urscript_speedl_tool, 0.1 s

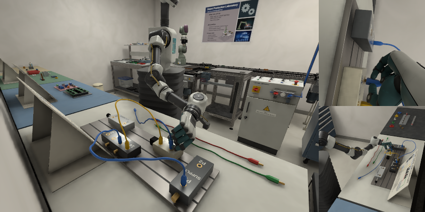R 38 326 419, -79 56 -26, 22 -15 -97, 2, tips 13 34 107, 18 58 107, 6 45 63, -10 43 55, -22 42 51. Base. Camera 385, 0 38 92, 100 0 0

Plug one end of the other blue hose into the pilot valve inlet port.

speedl(in_tool([0.000, 0.000, 0.000, 0.00, 0.00, 0.00]), a=5)
rq_move(255)
set_thumb([0.000, 0.000, 0.000])
set_index([0.000, 0.000, 0.000])
set_middle([0.000, 0.000, 0.000])
set_ring([0.000, 0.000, 0.000])
set_little([0.000, 0.000, 0.000])
set_base([0.000, 0.000, 0.00])
